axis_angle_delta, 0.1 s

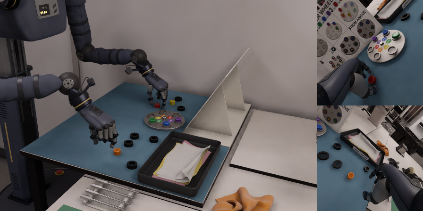R 503 -251 74, 0 0 -100, 100 5 0, 27, tips 15 18 124, 15 76 126, 6 44 74, -10 41 66, -22 39 60. L 489 224 18, 1 5 -100, -99 16 0, 27, tips 15 -18 124, 15 -76 125, 7 -43 74, -10 -40 66, -21 -40 59. Base. Camera 1059 -1116 670, -35 84 -41, 92 40 2

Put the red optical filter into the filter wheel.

right gripper: 2.6; thumb: 0.0 -0.1 0.0; index: 0.0 0.1 0.0; middle: 0.0 0.0 0.0; ring: 0.0 0.0 -0.1; little: 0.0 0.0 0.0
left position: 0.0 0.0 0.0; rotation: -0.08 -0.92 0.38 0.2; gripper: 2.2; thumb: 0.0 -0.5 0.0; index: 0.0 0.4 0.0; middle: 0.0 0.0 0.0; little: 0.0 0.0 0.0
base: 0.0 0.0 0.0
